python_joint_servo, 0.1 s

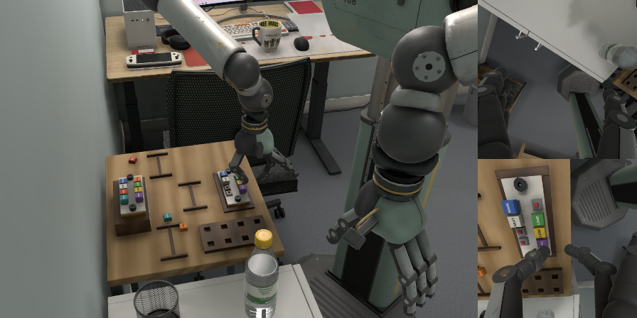R joints 75 33 -117 125 -67 -30 26, 306 -143 882, 0 0 -100, -89 46 0, 20, tips 0 -20 145, 23 100 131, 0 18 147, -23 102 129. L joints -51 133 38 114 -61 15 -120, 484 309 1095, 0 0 -100, 0 -100 0, 126, tips 0 76 145, 23 -74 147, 0 -74 147, -23 -74 147. Torso joints 872. Camera 935 525 1629, -53 -60 -60, -76 65 1
right.servo_j([1.307, 0.581, -2.036, 2.181, -1.175, -0.529, 0.455])
right.gripper.move(0.020)
right.move_thumb(0.000, -0.020, 0.145)
right.move_index(0.023, 0.100, 0.131)
right.move_middle(0.000, 0.018, 0.147)
right.move_ring(-0.023, 0.102, 0.129)
left.servo_j([-0.884, 2.326, 0.671, 1.993, -1.062, 0.268, -2.103])
left.gripper.move(0.126)
left.move_thumb(0.000, 0.076, 0.145)
left.move_index(0.023, -0.074, 0.147)
left.move_middle(0.000, -0.074, 0.147)
left.move_ring(-0.023, -0.074, 0.147)
torso.move(0.872)

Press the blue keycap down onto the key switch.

right.servo_j([1.313, 0.583, -2.033, 2.186, -1.181, -0.524, 0.460])
right.move_index(0.023, 0.103, 0.129)
right.move_ring(-0.023, 0.102, 0.130)
